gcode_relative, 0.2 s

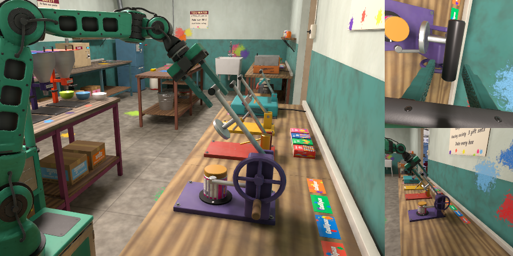R 762 311 394, 66 0 -75, 75 -1 66, 53. Camera 921 -630 587, -23 93 -29, 97 25 0

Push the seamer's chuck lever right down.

G91 G1 X0.1 Y6.0 Z0.5
